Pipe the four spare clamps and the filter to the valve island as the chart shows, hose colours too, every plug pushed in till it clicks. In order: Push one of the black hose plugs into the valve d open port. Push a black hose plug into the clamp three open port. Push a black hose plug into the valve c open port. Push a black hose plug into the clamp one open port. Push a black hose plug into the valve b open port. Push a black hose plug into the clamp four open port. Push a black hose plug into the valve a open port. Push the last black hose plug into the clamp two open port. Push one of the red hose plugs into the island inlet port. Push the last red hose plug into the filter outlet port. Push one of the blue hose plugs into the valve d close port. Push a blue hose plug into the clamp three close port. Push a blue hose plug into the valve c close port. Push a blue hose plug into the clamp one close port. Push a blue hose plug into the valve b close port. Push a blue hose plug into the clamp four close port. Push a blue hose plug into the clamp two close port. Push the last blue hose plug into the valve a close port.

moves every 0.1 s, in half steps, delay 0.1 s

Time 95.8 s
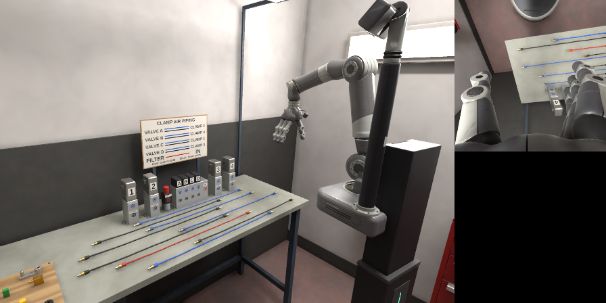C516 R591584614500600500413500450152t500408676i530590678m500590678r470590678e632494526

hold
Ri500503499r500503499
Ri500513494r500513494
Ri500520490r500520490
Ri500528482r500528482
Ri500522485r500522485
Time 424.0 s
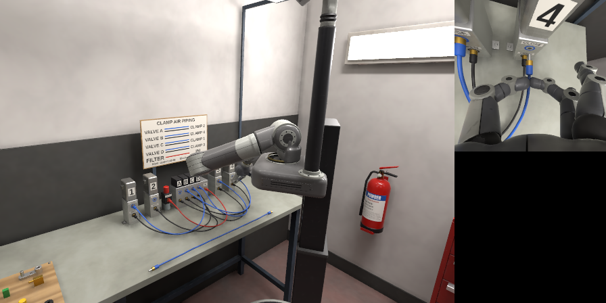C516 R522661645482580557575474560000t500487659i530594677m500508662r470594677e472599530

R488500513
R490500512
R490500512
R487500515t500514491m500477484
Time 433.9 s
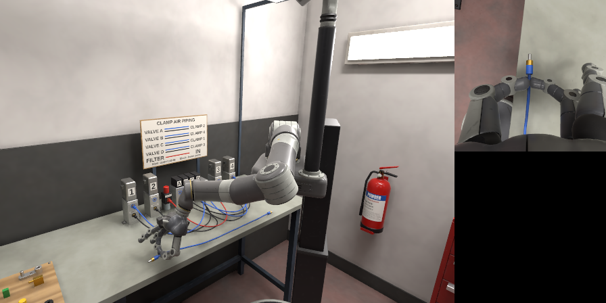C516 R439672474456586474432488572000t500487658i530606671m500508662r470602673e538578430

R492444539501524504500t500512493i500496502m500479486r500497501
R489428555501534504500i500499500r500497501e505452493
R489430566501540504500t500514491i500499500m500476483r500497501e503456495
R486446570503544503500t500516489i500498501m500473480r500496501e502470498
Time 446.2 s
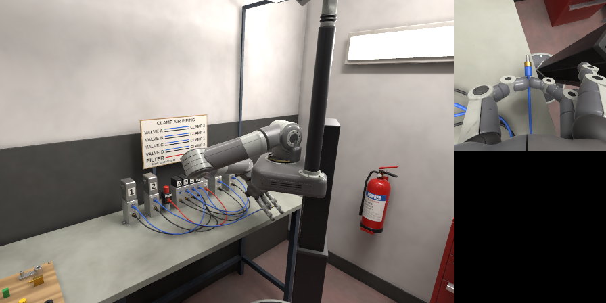C516 R558673574550586507533488406000t500486658i530600675m500507662r470602673e473584489

R498496502i500499500r500495502
R480480512494494501500
R458464523486488501500i500498501r500496502
R433456533484476501500t500512493i500497501m500479485e484442512
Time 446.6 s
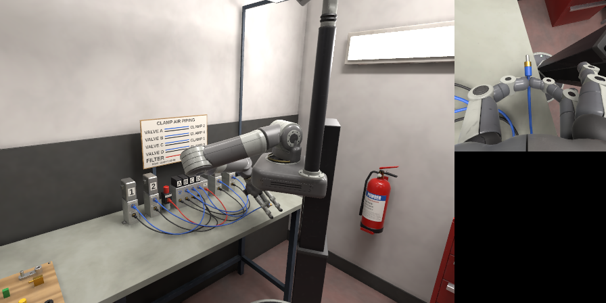C516 R553669577550587505537483409000t500486658i530599675m500507662r470597675e471579493

R413452535488466501500t500514492m500476482e498442482
R404452531492460500500t500516490m500473479r500499500e508446460
R401456527496454499500t500517489i500499500m500470476
R402464521497450497500t500519487m500468473
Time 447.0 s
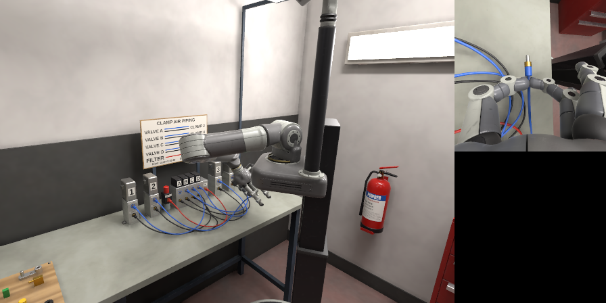C516 R533658584547587513563477426000t500486658i530595676m500507662r470594676e472567486

R405472514499450494500t500521485m500465470
R407482505501450494500t500522485
R410488499503448493500
R414492492504448491500
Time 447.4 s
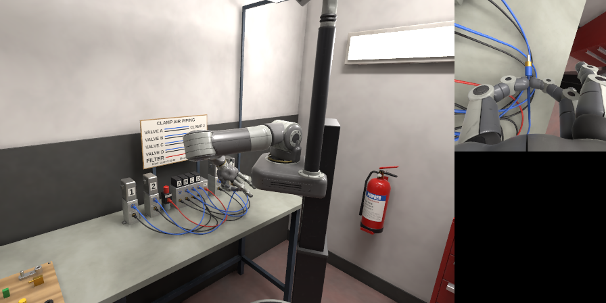C516 R512653586543585531585473456000t500486658i530595676m500506662r470594676e479563471

R418496489504450491500
R419498486507450492500
R421500486509448494500
R421500484509448494500
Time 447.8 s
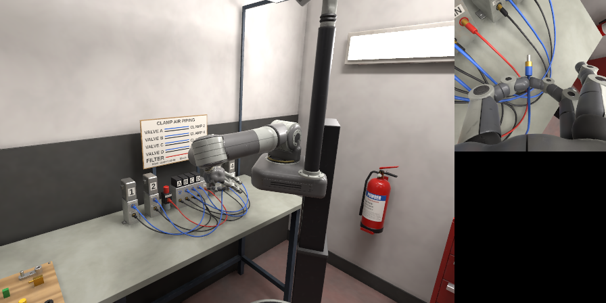C516 R493652584532580550594468491000t500486658i530595676m500507662r470595676e490565458

R421500484509448494500e548520455
R417502485509448496500
R414502481508450498500m500465469
R411502476508450498500
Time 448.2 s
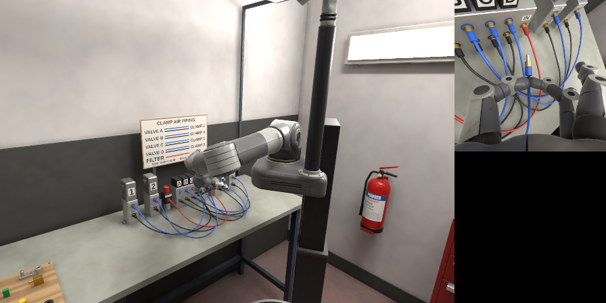C516 R474653581513576564590463525000t500487658i530595676m500507663r470595676e499568449

R405506475506450499500
R409518485504460501500
R418530497500472502500
R443536512500484502500
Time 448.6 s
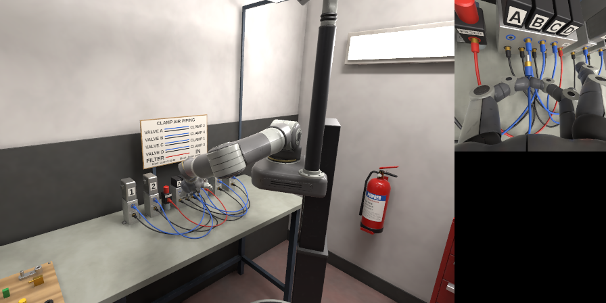C516 R453656577493574567577461550000t500487658i530595676m500507663r470595676e499568449

R467534519
R488520513
R499506504e495504505
Rt500521486i500499501m500466471r500499500e500502500
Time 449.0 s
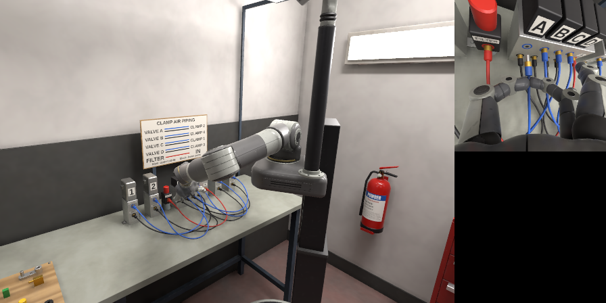C516 R449661580491573567576462552000t500487658i530595676m500507663r470595676e496571452

Rt500518488i500496502m500470476r500496502
Rt500515491i500492503m500474481r500492503
R498500502498500500500t500511493i500494502m500479485r500495502
R491498508496504499500i500499500r500499500
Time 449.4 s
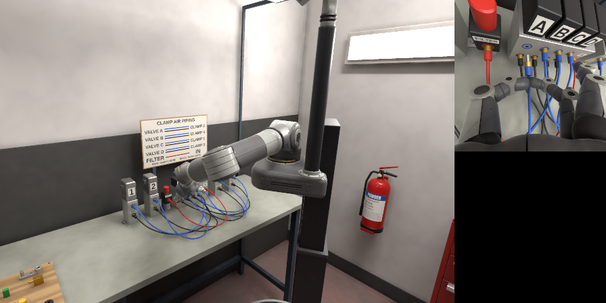C516 R449661580491574567577462552000t500486659i530589678m500507663r470589678e496571452

R487498515495506495500i500503499m500479485r500504499
R485498517495504495500i500504498
R487498517i500504499r500504499
R489498515i500503499r500502499
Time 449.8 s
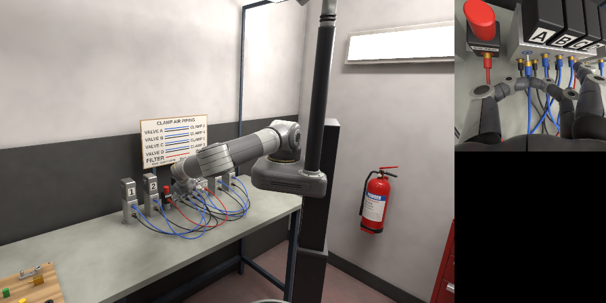C516 R446661583495576565577462551000t500486659i530592677m500507663r470593677e491570457

R490500510
R488500513
R490498519t500513492m500476483
R490498522500502500500t500516490m500473479
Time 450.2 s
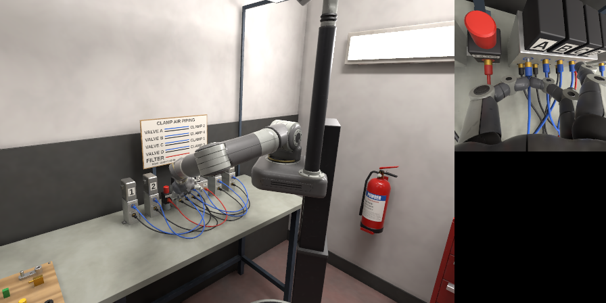C516 R444661585495576564577462551000t500486658i530594677m500507663r470594677e489570459

R489498525t500517488m500470476r500501500
R489498525t500519487m500468473
R490502519t500521485m500465470
Rt500522485m500464469
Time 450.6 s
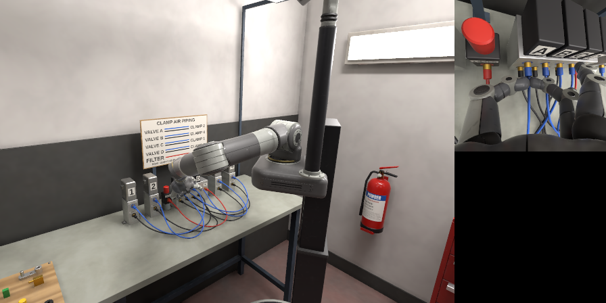C516 R443661586495577564577462551000t500487658i530594677m500507663r470595676e488570461

hold
R493498514
R495498507
R498498502
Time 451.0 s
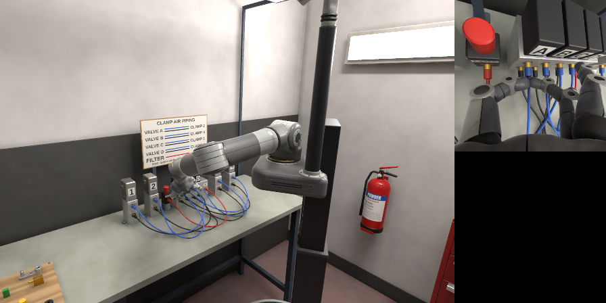C516 R444661586495576564577462551000t500487658i530594677m500507663r470595676e488570460

R502500498
R503500497
hold
Rt500519487i500499500m500468473r500498501
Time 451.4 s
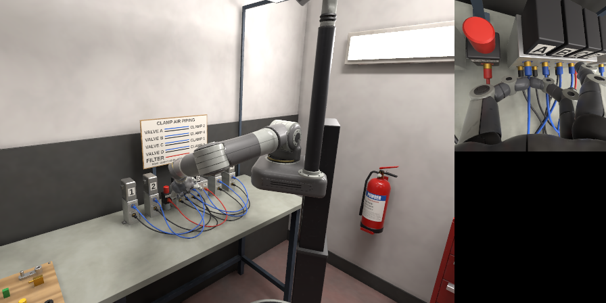C516 R444661586495576565578462550000t500487658i530594677m500507663r470595677e489570460

R500500500t500516489i500494502m500472478r500495502
Rt500514491m500475481
Rt500510493i500505498m500483486r500505497
Rt500500497i500517492m500499493r500523487
Rt500493499i500525487m500511496r500523487
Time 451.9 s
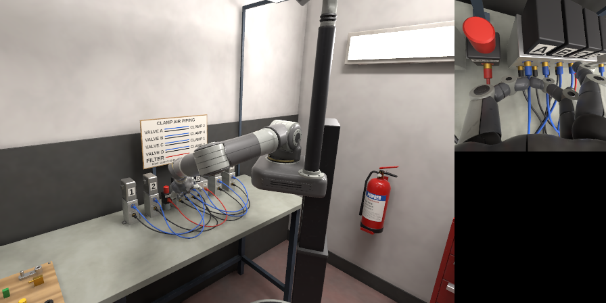C516 R444661586495576565578462550000t500486658i530596676m500508663r470598675e489570460

Rt500492500i500519489m500512497r500518489
Rt500492501i500516489m500512500r500514489
Rt500496501i500514489m500506501r500511491
Rm500501501
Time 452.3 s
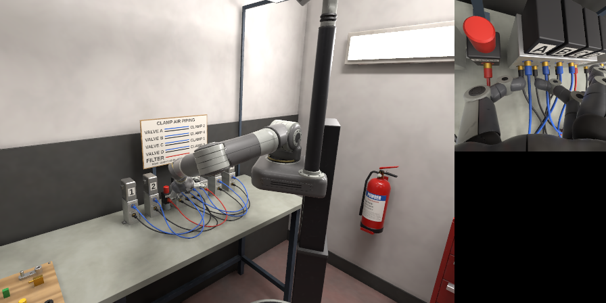C516 R444661586495576565578462550017t500479658i530619662m500520660r470620660e489570460

Ri500506495r500504497
Rr500502499
hold
hold
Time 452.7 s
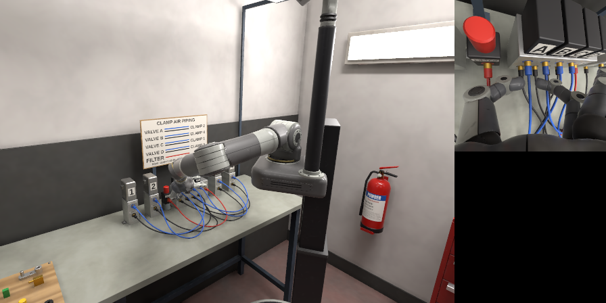C516 R444661586495576565578462550017t500478658i530625657m500519660r470625657e489570460

R502498500t500501500
R502488491
R504478479
R513464466496500501500e523468473
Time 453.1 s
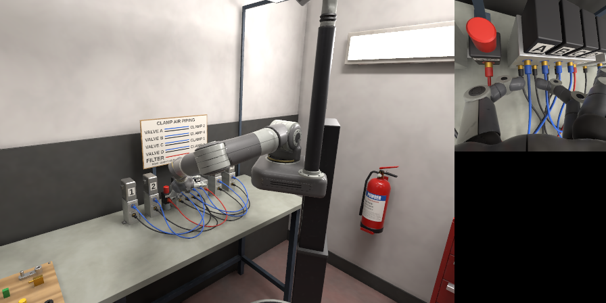C516 R444658583495576565577462551017t500479658i530625657m500519660r470624657e490568458

R525454456490502500500t500496500m500504500e524448470
R539446445484506501500t500487500m500513500e531422471
R552440436482506502500t500482504m500519506
R559436432478506501500t500484505
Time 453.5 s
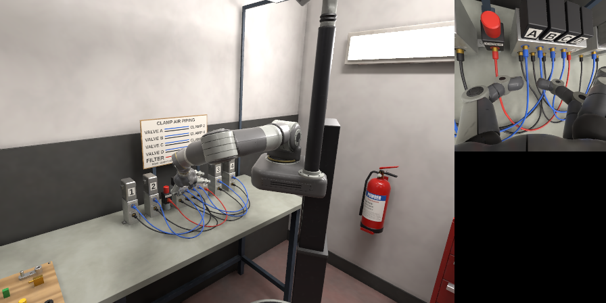C516 R452647571495582556579469552036t500470659i530625657m500529661r470624657e498552451

R560438434475506499500t500490504
R553446442479506498500
R544454450482506500500
R534464460485504499500
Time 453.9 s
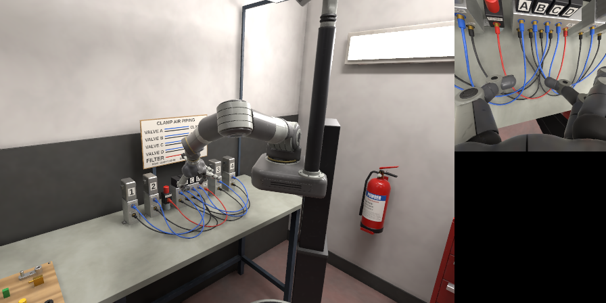C516 R464634557496590543582479554054t500460663i530625657m500538666r470624657e509531448

R523474475489502498500
R512488487t500499500
Rt500499501
R500500500
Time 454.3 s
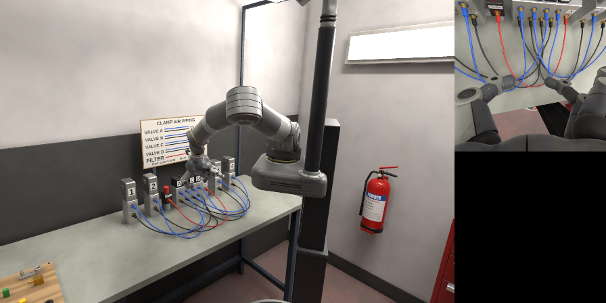C516 R467631553496592539582481554055t500459664i530625657m500538666r470624657e513526448

hold
hold
hold
hold
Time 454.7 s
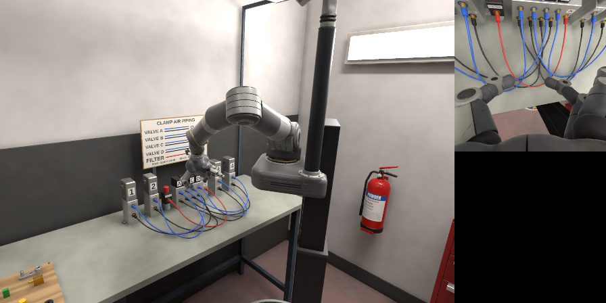C516 R467631553497592538582480554055t500459664i530625657m500538666r470624657e513526448

hold
hold
hold
hold
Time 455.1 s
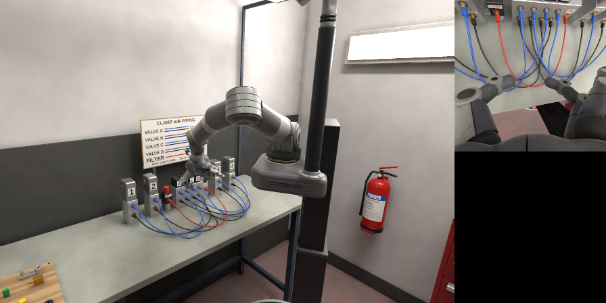C516 R467631553497592538582480554055t500459664i530625657m500538666r470624657e513526448

done
